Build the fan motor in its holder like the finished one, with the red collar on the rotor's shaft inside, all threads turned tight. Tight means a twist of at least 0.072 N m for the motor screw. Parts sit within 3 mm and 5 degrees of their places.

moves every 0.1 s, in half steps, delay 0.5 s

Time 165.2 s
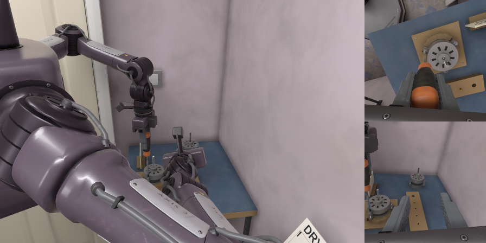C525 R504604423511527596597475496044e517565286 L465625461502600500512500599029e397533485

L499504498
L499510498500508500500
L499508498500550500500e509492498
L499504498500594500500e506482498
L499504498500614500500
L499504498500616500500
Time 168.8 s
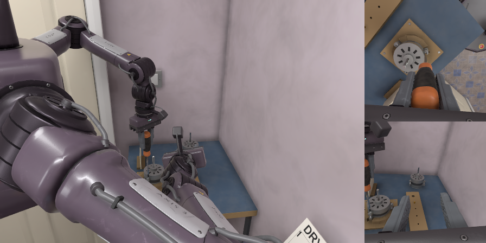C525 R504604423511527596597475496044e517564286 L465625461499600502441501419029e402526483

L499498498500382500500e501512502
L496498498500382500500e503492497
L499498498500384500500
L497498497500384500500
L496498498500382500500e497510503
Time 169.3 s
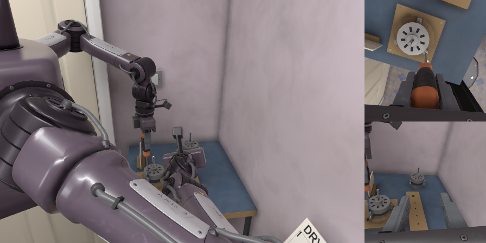C525 R503604423511527596597475496044e517565286 L465625462499600500547500412029e401529484

L497498500500384500500e500494500
L499498498499384498500e502494499
L497498497499384498500
L497500497498384501500
L497502497498388501500e504496499
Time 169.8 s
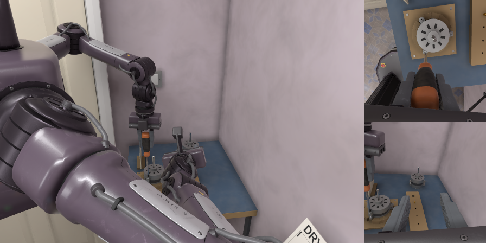C525 R504604423511527596597475496044e517565286 L465625461500600499600500505029e399531485

L499506498500408500500
L499508498500444500500
L499508498500514500500e507498499
L497504497500582500500e510486497
L497504497500612500500
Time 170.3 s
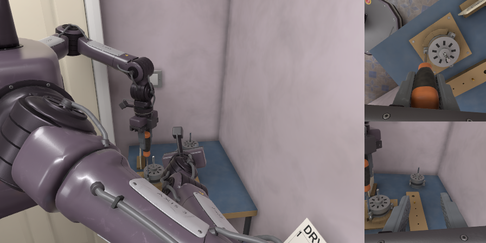C525 R503604423511527596597475496044e517564286 L465625461501600499539501592029e398533485

L499504498500616500500
L499504498500616500500
L499504498500618500500
L497504500500618500500
L497504500500616500500e513484494
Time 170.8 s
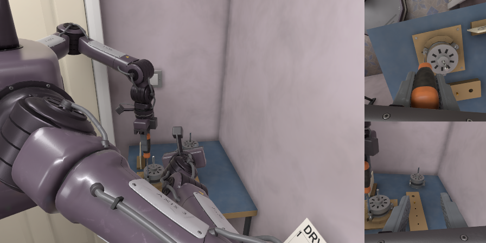C525 R503604423511527596597474496044e517565286 L465627462501600499525500597029e399530484

L497504500500616500500
L499504498500616500500
L499504498500616500500e517482492
L499504498500618500500e506492498
L499504498500618500500
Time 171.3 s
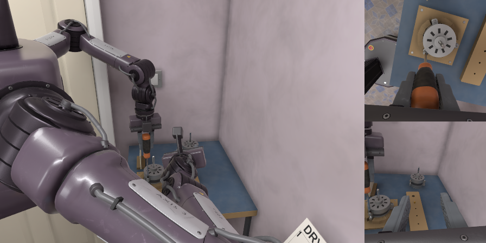C525 R503604423511527596597475496044e517565286 L465627462500600499598501521029e401528484

L497504500500616500500e504500499
L497504500499616498500e501510502
L496504498499616498500
L497504497500618500500e501504502
L499504498500618500500
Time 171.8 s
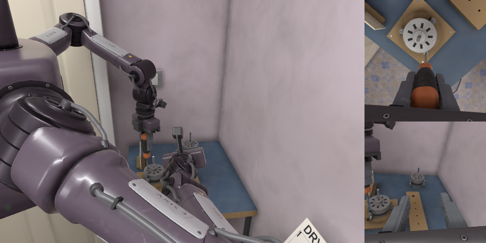C525 R503604423511527596597475496044e517565286 L465627462498600500562501422029e404523482

L499504498500616500500
L497504497499616498500e491510505
L497504497499618498500
L497504500499608498500
L499504498499568498500
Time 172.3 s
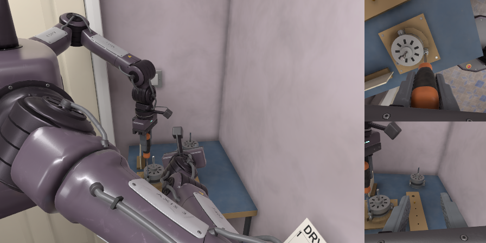C525 R503604423511527596597474496044e517565286 L465627461499600502457501410029e404523482

hold
hold
hold
L499494498499482498500
L499488498499458498500
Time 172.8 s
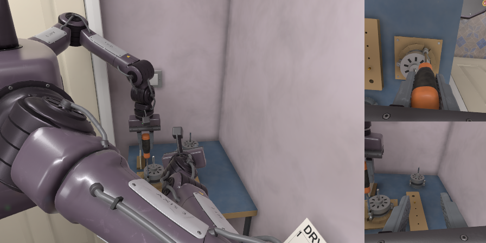C525 R503604423511527596597475496044e517565286 L465627461501600502400501495029e403522482

L499488498500424500500
L497494497500396500500
L497498497500386500500e501514504
L497498500499384498500
L498498501499384498500
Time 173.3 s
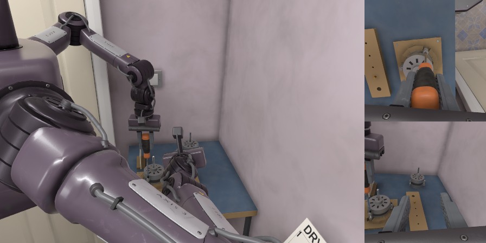C525 R504604423511527596597475496044e517565286 L465626461501600502400501500029e403522482

L498498501500384500500
L499498498500384500500e504512502
L499498498500382500500
L499498498500382500500
L497500500500384500500e498500501
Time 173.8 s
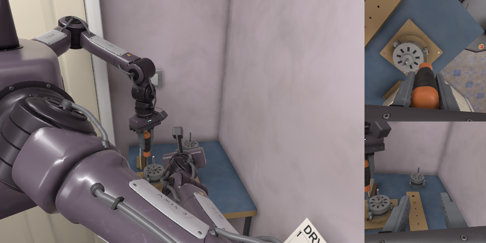C525 R504604423511527596597475496044e517565286 L465625461499600501441501419029e402526483

L497498500499384498500e497492500
L499498498499384498500
L497498497500382500500
L496498498500382500500e502496499
L497498500500384500500
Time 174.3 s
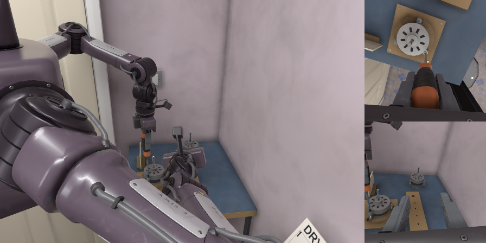C525 R504604423511527596597475496044e517565286 L465625461499600500547501412029e401531484

L499498498498384501500e503504500
L496500498497382500500
L496498498499382498500e497498500
L496500498500384500500e506492498
L499500498500388500500
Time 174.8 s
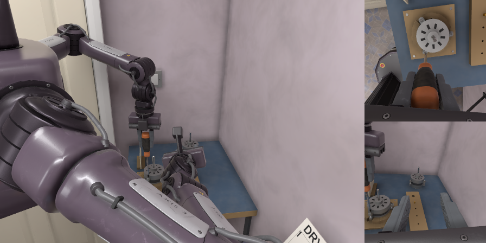C525 R503604423511527596597475496044e517565286 L465625462500600499600500505029e399531484

L500506497500410500500
L497510497500444500500
L499508498500514500500e509498498
L499504498500582500500e510488497
L499504498500612500500
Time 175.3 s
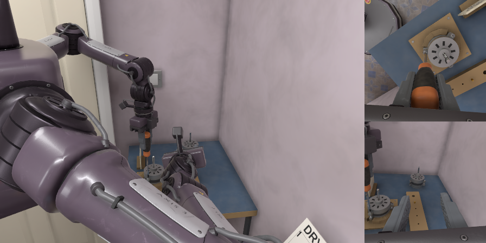C525 R503604423511527596597475496044e517565286 L465625462502600499539500592029e398531485

L499504498500618500500
L499504498499618498500e509484495
L499504498499618498500
L499504498500616497500
L499504498499616498500
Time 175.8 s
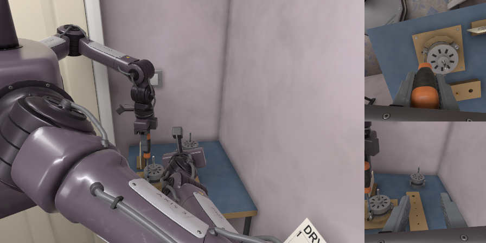C525 R503604423511527596597474496044e517565286 L465627461501600500524500597029e399532485

L499504498500618500500
L500504497500618500500
L499504498499618498500
L497504497499618498500e506480495
L497504497500618497500
